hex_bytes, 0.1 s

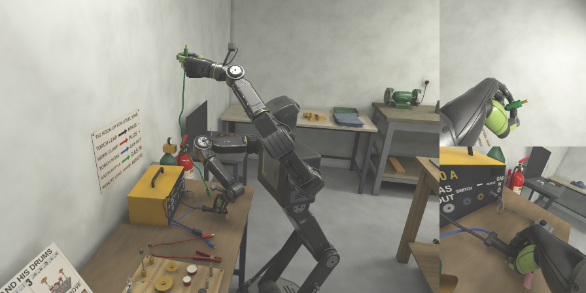R -16 893 1297, -36 93 -5, -12 1 99, 13, tips 15 32 124, 21 61 125, 3 60 124, -13 60 120, -27 59 109. L -137 107 1178, -57 -28 77, 81 -1 59, 2, tips 17 -33 107, 19 -55 108, 7 -45 62, -10 -43 56, -22 -42 51. Base. Camera 947, 0 38 92, 100 -1 0

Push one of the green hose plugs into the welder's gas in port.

8037FC7FD800800800FFC8008008008008008008008008008008008008008008008028017FA800800800FFF800800800800800800800800800800800800800800800800800800
